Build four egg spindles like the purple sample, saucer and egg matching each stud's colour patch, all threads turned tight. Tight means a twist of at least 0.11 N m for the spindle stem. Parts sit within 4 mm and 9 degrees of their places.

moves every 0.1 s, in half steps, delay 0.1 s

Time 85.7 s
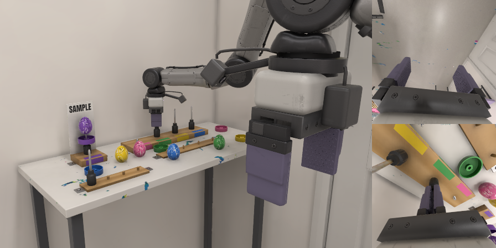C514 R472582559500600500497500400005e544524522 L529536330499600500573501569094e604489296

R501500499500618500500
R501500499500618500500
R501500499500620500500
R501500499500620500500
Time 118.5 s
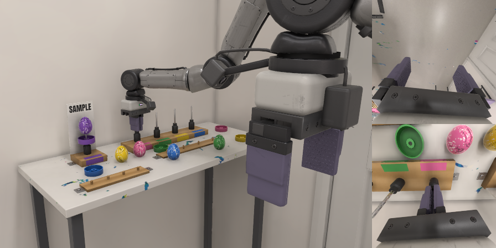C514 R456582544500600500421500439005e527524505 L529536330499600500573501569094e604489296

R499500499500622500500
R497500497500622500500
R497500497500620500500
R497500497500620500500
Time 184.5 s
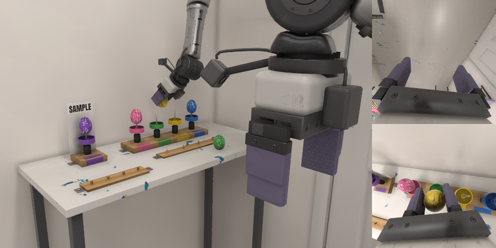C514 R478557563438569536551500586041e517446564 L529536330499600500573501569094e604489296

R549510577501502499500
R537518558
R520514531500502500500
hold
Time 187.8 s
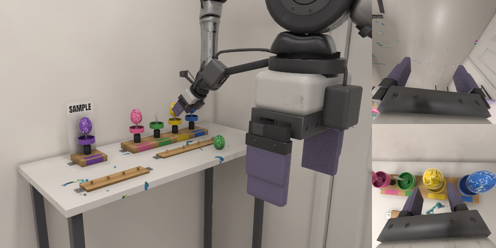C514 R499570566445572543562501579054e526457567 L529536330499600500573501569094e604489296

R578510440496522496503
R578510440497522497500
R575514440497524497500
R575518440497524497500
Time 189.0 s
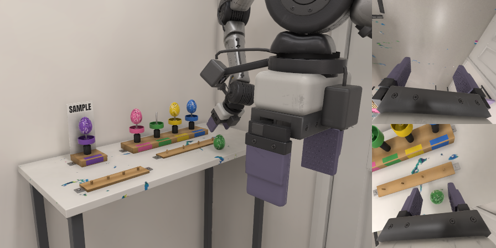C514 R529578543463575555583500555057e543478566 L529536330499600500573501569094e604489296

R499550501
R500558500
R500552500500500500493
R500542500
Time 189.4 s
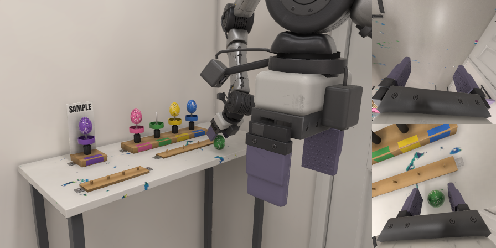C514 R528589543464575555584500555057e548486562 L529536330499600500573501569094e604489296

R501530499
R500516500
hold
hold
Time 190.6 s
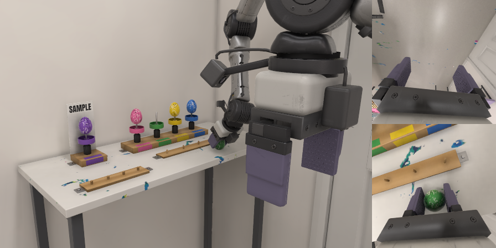C514 R529594543464575555583500555042e549489561 L529536330499600500573501569094e604489296

R480448507
R450438519
R426440526
R412444528
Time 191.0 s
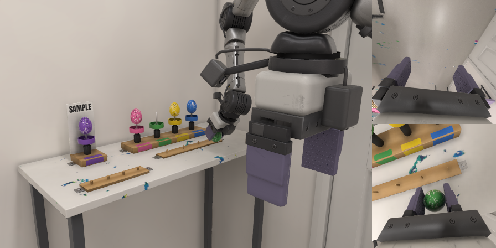C514 R523585545464575555583500555042e544482564 L529536330499600500573501569094e604489296

R409448528500498500500
R408448529
R408450529
R405452532500498500500
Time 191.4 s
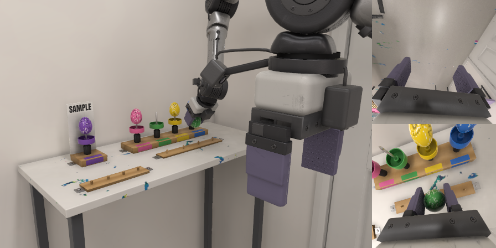C514 R502572552463575554583500556042e528464566 L529536330499600500573501569094e604489296

R406456531
R406458531
R406462531
R421476526500498500500
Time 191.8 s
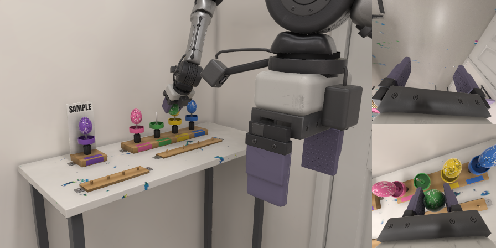C514 R484563558463576554583500556042e522456565 L529536330499600500573501569094e604489296

R440492520
R468500510
hold
R500500500
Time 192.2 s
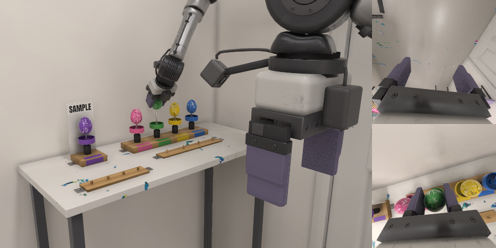C514 R470560562463576554582500557042e520455565 L529536330499600500573501569094e604489296

hold
hold
R500510500
R500518500
R501520499
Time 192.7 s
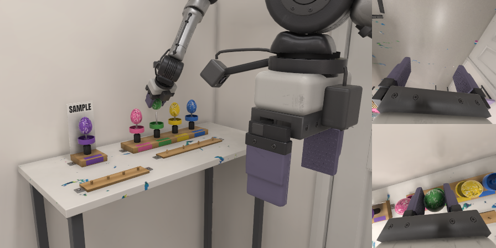C514 R470562562463576554582500557042e521458565 L529536330499600500573501569094e604489296

R500520500
R500524500
R500530500
R500528500
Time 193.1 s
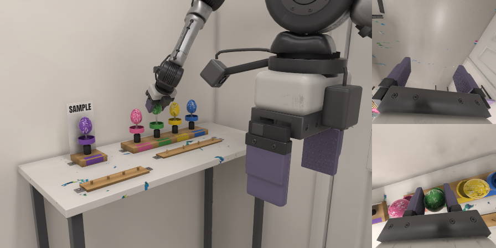C514 R470566562463576554582500557042e523462564 L529536330499600500573501569094e604489296

R500522500500500500513
R500510500
hold
hold
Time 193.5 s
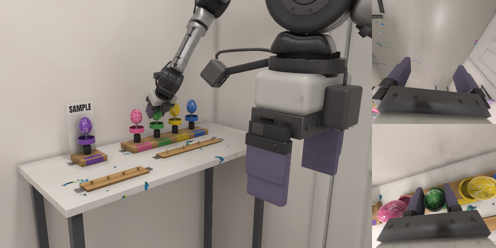C514 R470571562463576554582500557042e525468564 L529536330499600500573501569094e604489296

hold
hold
hold
hold
R514476479
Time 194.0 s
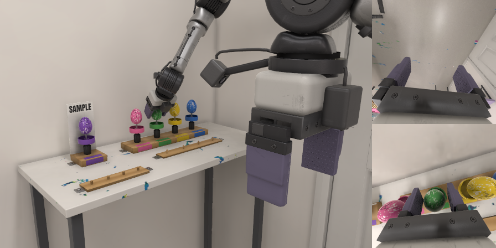C514 R470570562463576554582500557055e525468564 L529536330499600500573501569094e604489296

R529450458500500500512
R540438442
R549440432500500500529
R553444425
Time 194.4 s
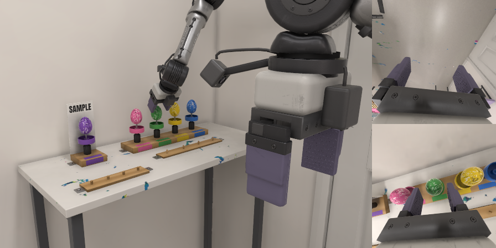C514 R477560553462575554582500557058e521456565 L529536330499600500573501569094e604489296

R552446423500500500532
R546454434
R535466449
R520482471
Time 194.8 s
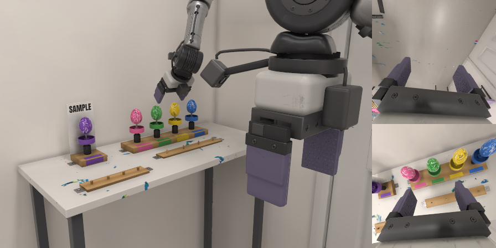C514 R487549538462575554582500557094e519453564 L529536330499600500573501569094e604489296

hold
hold
R500500500
hold
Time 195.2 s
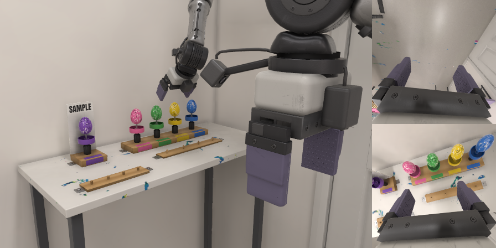C514 R489548536462575554582500557094e519453564 L529536330499600500573501569094e604489296

hold
hold
hold
hold
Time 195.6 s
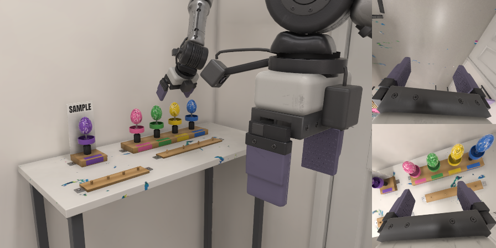C514 R489548535462575554582500557094e519453564 L529536330499600500573501569094e604489296

hold
hold
hold
hold
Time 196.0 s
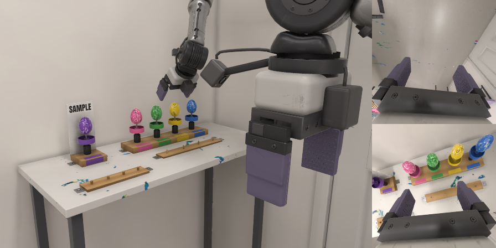C514 R489548535462575554582500557094e519453564 L529536330499600500573501569094e604489296

done
